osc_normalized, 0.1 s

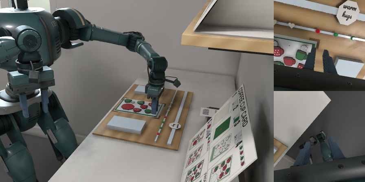R 350 -240 220, -1 0 -100, -34 -94 1, 45. L 487 255 52, -1 0 -100, 22 -97 0, 19. Base. Camera 952 -687 588, -47 79 -39, 85 52 3

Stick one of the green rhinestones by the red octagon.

[0.000, 0.000, 0.000, 0.000, 0.000, 0.000, 0.18, 0.066, -0.037, -0.026, -0.011, -0.005, 0.011, 0.65, 0.000, 0.000, 0.000]
